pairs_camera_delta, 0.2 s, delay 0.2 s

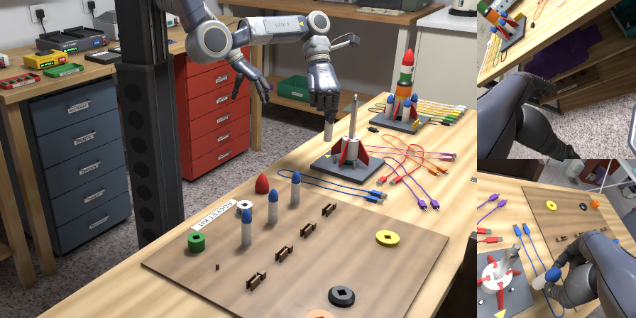R 235 -109 1241, 7 89 45, 9 45 -89, 8, tips 15 30 124, 15 62 125, 6 45 64, -10 42 57, -22 41 52. L 37 -212 1681, 1 89 45, -92 -17 36, 96, tips 15 12 123, 21 -106 124, 4 -106 125, -13 -107 122, -28 -104 102. Base. Camera 1428, -1 -89 -45

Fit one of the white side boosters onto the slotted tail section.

R: position x=+17 y=+20 z=+31 rotation rx=+0.0 ry=+0.5 rz=+0.3 grip=-8 thumb thumb_x=+1 thumb_y=+7 thumb_z=-2 index index_x=+1 index_y=-7 index_z=-2 middle middle_x=+0 middle_y=+0 middle_z=+0 ring ring_x=+0 ring_y=+0 ring_z=+0 little little_x=+0 little_y=+0 little_z=+1 | L: position x=+0 y=+0 z=+0 | base forward=+0 left=+0 turn_left=+0.0
